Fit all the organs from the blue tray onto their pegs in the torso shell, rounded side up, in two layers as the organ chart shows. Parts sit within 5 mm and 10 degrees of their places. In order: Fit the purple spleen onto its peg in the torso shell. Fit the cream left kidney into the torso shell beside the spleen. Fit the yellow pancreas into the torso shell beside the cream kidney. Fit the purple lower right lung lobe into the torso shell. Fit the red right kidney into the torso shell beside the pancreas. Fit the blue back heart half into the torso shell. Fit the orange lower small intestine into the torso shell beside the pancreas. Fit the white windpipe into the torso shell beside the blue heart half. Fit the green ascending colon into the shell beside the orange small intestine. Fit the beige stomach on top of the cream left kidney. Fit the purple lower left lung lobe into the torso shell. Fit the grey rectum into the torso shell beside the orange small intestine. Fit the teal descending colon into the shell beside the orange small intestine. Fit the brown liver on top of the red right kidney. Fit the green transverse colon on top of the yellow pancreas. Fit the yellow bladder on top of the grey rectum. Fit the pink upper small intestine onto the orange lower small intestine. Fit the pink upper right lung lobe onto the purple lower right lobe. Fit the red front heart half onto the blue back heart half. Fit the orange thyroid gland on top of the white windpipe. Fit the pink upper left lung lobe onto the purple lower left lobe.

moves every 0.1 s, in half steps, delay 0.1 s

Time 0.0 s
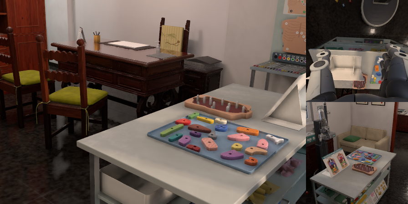C518 R736564611500600500435500424152t500408676i530590678m500590678r470590678e751460520

hold
B500500502
B501500506
B503500511
B505500517
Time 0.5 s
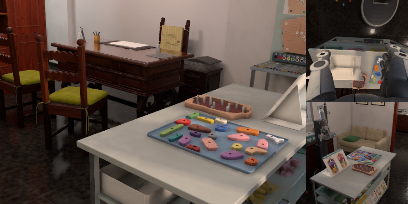C518 R735564611500600500436500423152t500408676i530590678m500590678r470590678e750460520

B506500524
R498500500 B508500529
B509500534
R498500500 B510500540
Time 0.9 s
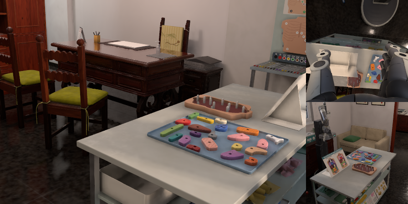C518 R723564612500600500442500419152t500408676i530590678m500590678r470590678e746460522

B512500545
B513501549
B514501554
B515501558
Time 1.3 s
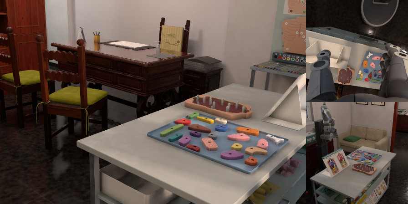C518 R700564610500600500454500411152t500408676i530590678m500590678r470590678e737460524

R500500498 B517501562
R498500498 B518501566
B518501570
B519501573
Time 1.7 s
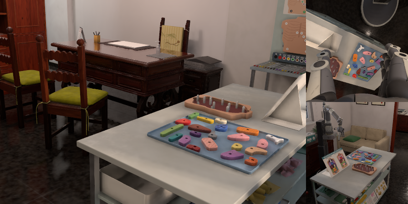C518 R671564601500600500472500404152t500408676i530590678m500590678r470590678e723460524

B520502576
B520502578
B521502580
B522502581
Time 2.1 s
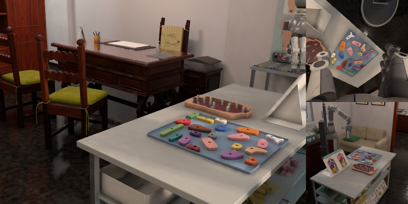C518 R638564584500600500495500400152t500408676i530590678m500590678r470590678e708460522

B522502582
B522502583
B522502584
B522502585
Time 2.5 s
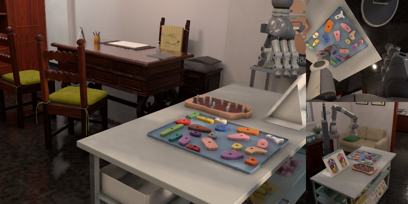C518 R608564558500600500521500402152t500408676i530590678m500590678r470590678e692460515

B522502583
B522502583
B522502581
B521502580
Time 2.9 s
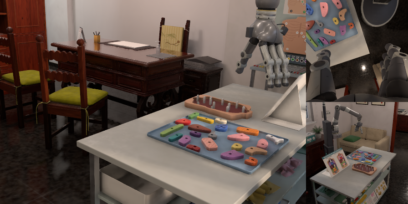C518 R586564524500600500545500411152t500408676i530590678m500590678r470590678e677460504

B520502579
B520502576
B520502574
B519502571
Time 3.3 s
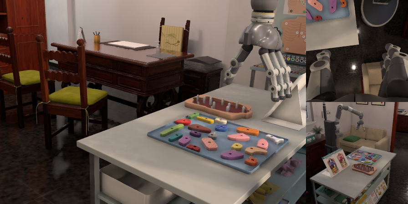C518 R573564488500600500565500424152t500408676i530590678m500590678r470590678e667460491

B517502567
B516502563
B516502560
B515502556
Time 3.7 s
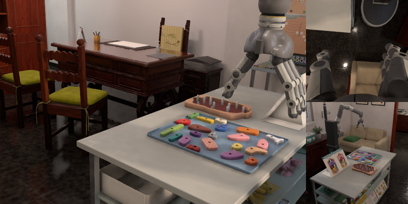C518 R570564456500600500579500439152t500408676i530590678m500590678r470590678e661460478

B513501551
B512501546
B511501542
B509501538
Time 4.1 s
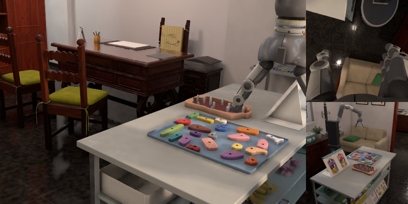C518 R572564432500600500588500452152t500408676i530590678m500590678r470590678e658460467

B508501533
R501498504 B507501527
B505501521
B504501516
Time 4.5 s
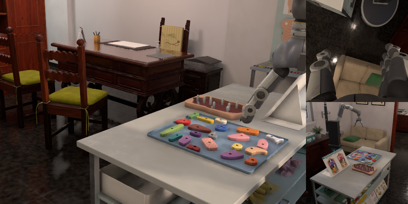C518 R574564418500600500592500460152t500408676i530590678m500590678r470590678e657460460

R498500502 B502501511
hold
B502501499
B507501494
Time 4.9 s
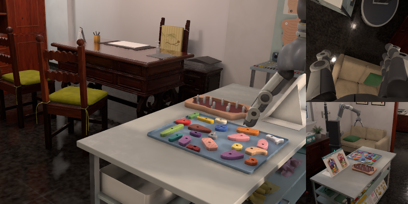C518 R575564415500600500593500462152t500408676i530590678m500590678r470590678e657460458

B512501487
B517501479
B521500472
R500500502 B526500466
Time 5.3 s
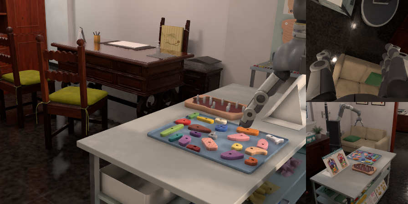C518 R571564412500600500592500460152t500408676i530590678m500590678r470590678e655460454

B531499461
B535499454
B539498450
B544498445
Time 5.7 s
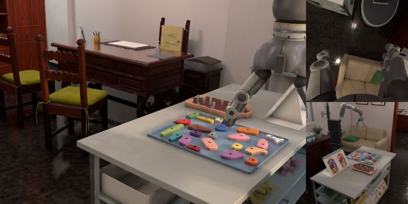C518 R561564412500600500587500451152t500408676i530590678m500590678r470590678e649460445

R498500500 B548497442
B551496439
B555496437
B558495436
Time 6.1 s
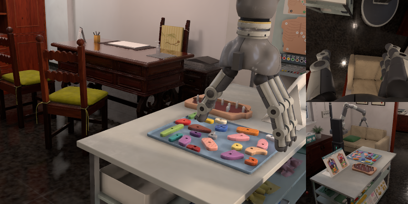C518 R544564415500600500578500438152t500408676i530590678m500590678r470590678e637460434

B561495433
B564494432
B567494430
R498502502 B568494431
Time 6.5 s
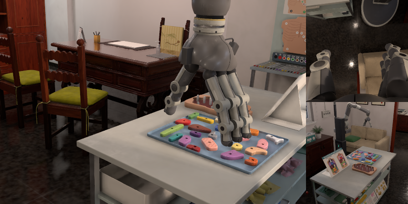C518 R524564421500600500564500423152t500408676i530590678m500590678r470590678e619460421

B570494430
B571494429
B573494428
B573494428
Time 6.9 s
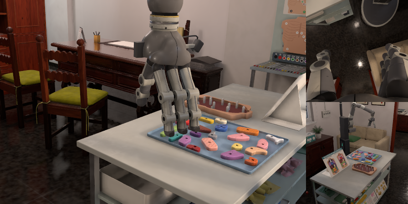C518 R503564433500600500545500411152t500408676i530590678m500590678r470590678e596460412

B574493427
B574494427
B574494429
B573494428
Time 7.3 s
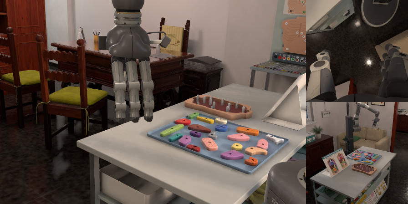C518 R484564449500600500523500403152t500408676i530590678m500590678r470590678e569460407

B573494427
B572494429
B570494431
B568495434
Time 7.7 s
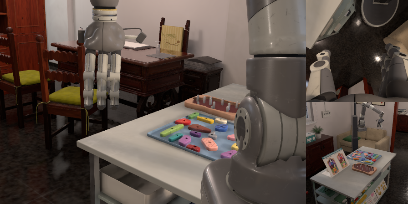C518 R469564469500600500500500400152t500408676i530590678m500590678r470590678e543460408

B566495437
R500500500 B564495438
B562496441
B558496446
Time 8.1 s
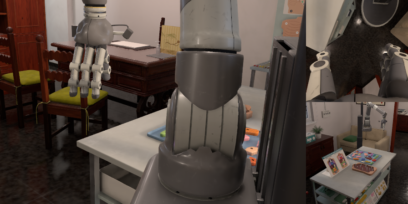C518 R461564490500600500479500402152t500408676i530590678m500590678r470590678e519460415

B555497448
B552497452
B548497455
R500500500 B544498459
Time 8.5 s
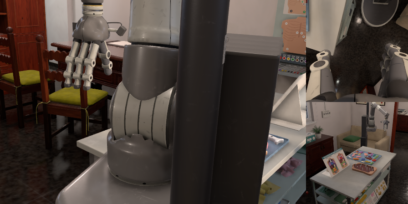C518 R457564508500600500462500407152t500408676i530590678m500590678r470590678e501460425

B541498465
B537499468
B532499472
B527499476
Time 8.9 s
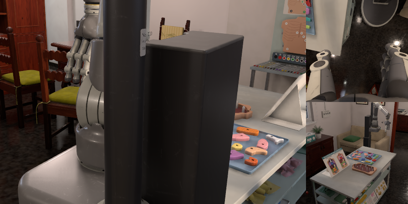C518 R455564521500600500451500413152t500408676i530590678m500590678r470590678e489460434

R502498498 B523500481
B519500487
B514500489
B509500492
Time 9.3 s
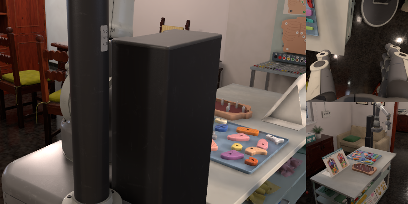C518 R455564529500600500446500416152t500408676i530590678m500590678r470590678e482460439

hold
hold
hold
hold
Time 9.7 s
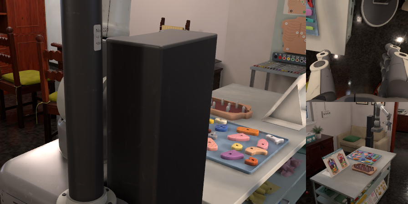C518 R454564529500600500445500416152t500408676i530590678m500590678r470590678e480460441

hold
hold
hold
hold
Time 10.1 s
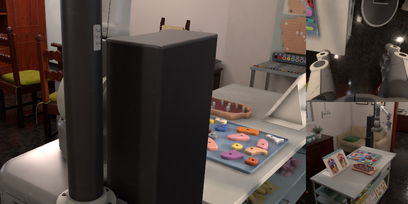C518 R455564529500600500445500416152t500408676i530590678m500590678r470590678e481460441

R498500500
hold
R500500500
B502500500
B506500498
B511500497
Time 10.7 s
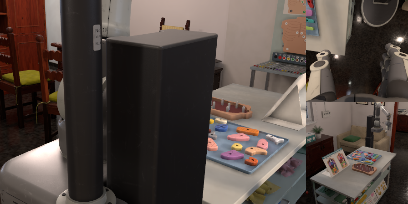C518 R455564530500600500445500417152t500408676i530590678m500590678r470590678e481460441

B516500497
B522500496
B527500495
B532500494
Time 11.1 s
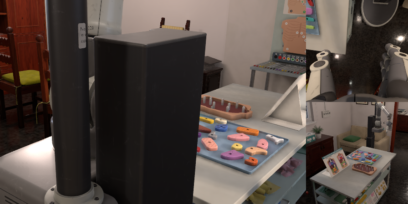C518 R452564534500600500443500418152t500408676i530590678m500590678r470590678e476460445

B536500492
B541500490
B545500488
B549500486
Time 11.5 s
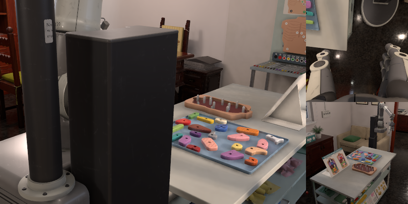C518 R442564544500600500441500419152t500408676i530590678m500590678r470590678e464460454

B553500484
B557499483
B560499482
B563499483
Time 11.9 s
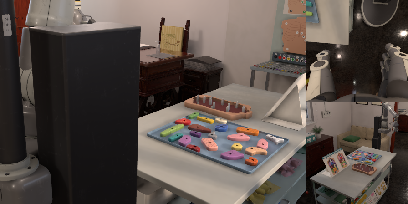C518 R430564559500600500437500422152t500408676i530590678m500590678r470590678e447460468

B566499482
B568499480
B570499479
B571499479
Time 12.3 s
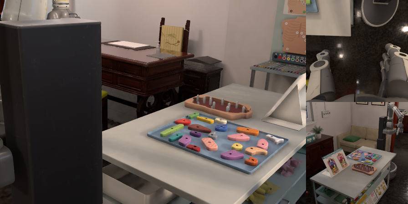C518 R415564578500600500433500426152t500408676i530590678m500590678r470590678e427460487

R502500500 B572499479
B573499478
B574498478
B574498478
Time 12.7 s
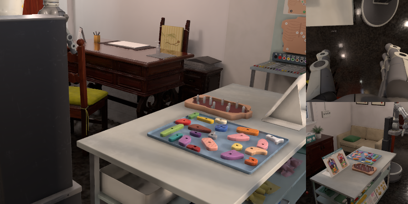C518 R400564601500600500428500430152t500408676i530590678m500590678r470590678e406460509

B574499480
B572499480
B571498479
B570498479
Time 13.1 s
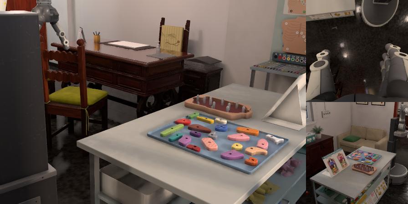C518 R388564622500600500425500434152t500408676i530590678m500590678r470590678e387460532

B568499482
R498500500 B566499483
B563499481
B560499482
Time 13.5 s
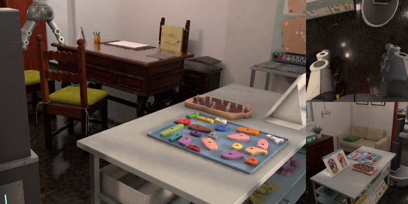C518 R375564648500600500420500440152t500408676i530590678m500590678r470590678e370460555

B556499484
B553499485
B549499486
B545499487
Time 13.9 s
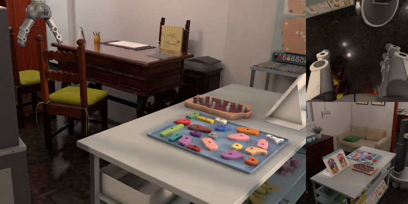C518 R367564667500600500417500444152t500408676i530590678m500590678r470590678e357460575

B541499489
B537499491
B532499492
B526500493
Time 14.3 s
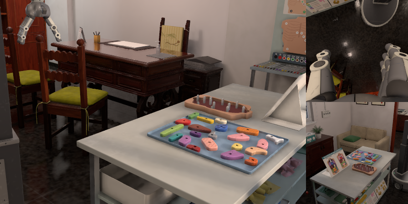C518 R362564682500600500415500447152t500408676i530590678m500590678r470590678e349460590

B521500495
B517500495
B512500496
hold
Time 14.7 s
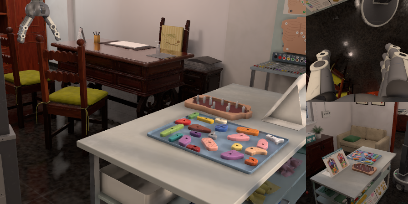C518 R359564690500600500414500449152t500408676i530590678m500590678r470590678e344460599

B503500495
B508500487
B517499477
B526499467
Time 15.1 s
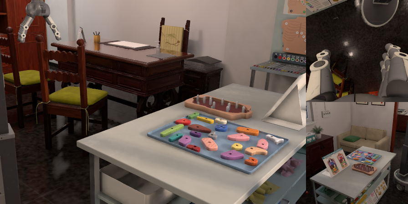C518 R360564691500600500413500450152t500408676i530590678m500590678r470590678e343460601

B534499459
R502500500 B542498450
B548497440
B553497434
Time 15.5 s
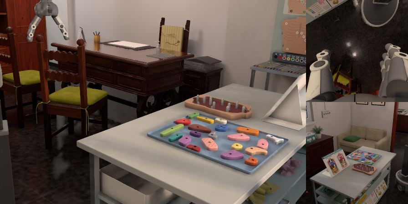C518 R370564699500600500408500462152t500408676i530590678m500590678r470590678e341460612

B557496430
B559496425
R502500500 B561496424
B560496424
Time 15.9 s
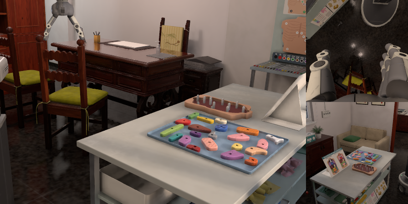C518 R388564711500600500401500483152t500408676i530590678m500590678r470590678e341460631

B559496425
B556496429
B551496435
B546497442
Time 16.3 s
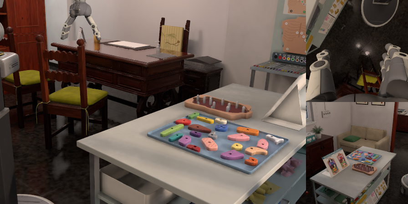C518 R409564718500600500400500506152t500408676i530590678m500590678r470590678e345460651

B539497452
B532498461
B523498472
R498498500 B514499484
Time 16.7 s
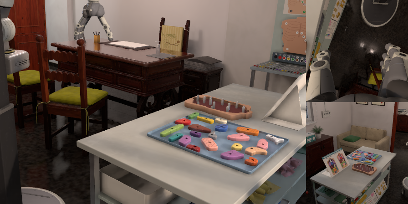C518 R423564720500600500402500520152t500408676i530590678m500590678r470590678e350460664

R496498501 B506499494
hold
hold
hold
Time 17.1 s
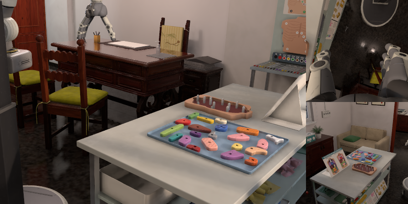C518 R426564721500600500403500524152t500408676i530590678m500590678r470590678e352460667

hold
hold
R500500500
hold
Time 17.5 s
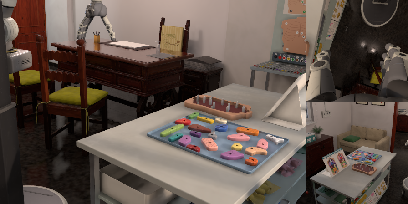C518 R427564721500600500403500524152t500408676i530590678m500590678r470590678e351460667

hold
hold
B500500500
R500510500e500510500
